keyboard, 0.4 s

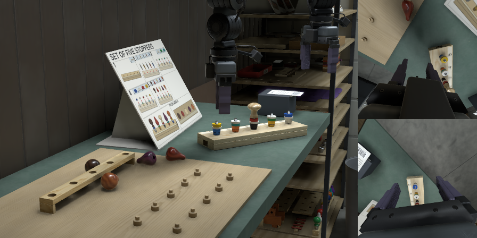R 418 237 1652, 0 100 0, 56 0 -83, 94. L 113 306 1405, 0 100 0, -6 0 100, 51. Base. Camera 439, 0 23 97, 100 1 0

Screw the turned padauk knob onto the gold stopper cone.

L> a77 f29 s38 q6
